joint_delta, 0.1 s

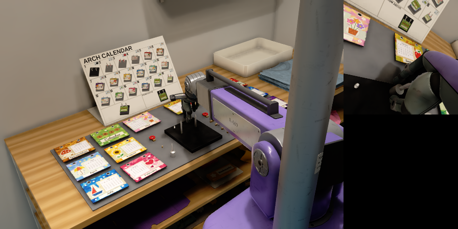R joints 21 80 102 -7 -45 11, 690 -241 48, -2 0 -100, 88 -47 -1, 21, tips 15 30 121, 24 66 123, 6 66 123, -9 32 78, -18 32 70. Torso joints 687. Base. Camera -244 536 785, 69 -51 -51, -63 -78 -6

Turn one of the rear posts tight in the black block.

R550502511752471080501t500500500i500500500m500500500r499499499l500500501 B500500500
